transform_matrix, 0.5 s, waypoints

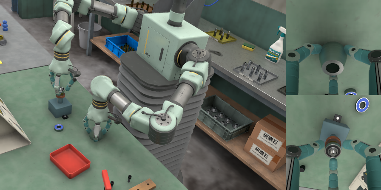R 513 -73 123, 0 0 -100, 99 -14 0, 42, tips 0 -29 147, 25 14 146, -25 15 147. L 438 136 16, 0 0 -100, 50 87 0, 48, tips 0 31 146, 28 -17 146, -27 -16 146. Base. Camera 943 969 874, -54 -64 -54, -82 55 18
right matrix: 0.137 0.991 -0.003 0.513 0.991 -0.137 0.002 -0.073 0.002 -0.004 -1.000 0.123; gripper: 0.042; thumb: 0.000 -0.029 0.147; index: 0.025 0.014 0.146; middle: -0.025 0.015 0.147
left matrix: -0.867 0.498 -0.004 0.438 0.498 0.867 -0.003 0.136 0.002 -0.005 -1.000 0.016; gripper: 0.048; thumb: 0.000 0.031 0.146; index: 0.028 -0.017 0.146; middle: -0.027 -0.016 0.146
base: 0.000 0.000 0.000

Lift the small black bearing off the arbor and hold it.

right matrix: 0.137 0.991 -0.003 0.512 0.991 -0.137 0.003 -0.073 0.002 -0.003 -1.000 0.122; gripper: 0.015; thumb: 0.000 -0.020 0.147; index: 0.018 0.010 0.147; middle: -0.017 0.009 0.147
left matrix: -0.867 0.498 -0.005 0.437 0.498 0.867 -0.002 0.136 0.003 -0.004 -1.000 0.015; gripper: 0.033; thumb: 0.000 0.021 0.142; index: 0.013 -0.009 0.140; middle: -0.013 -0.008 0.140
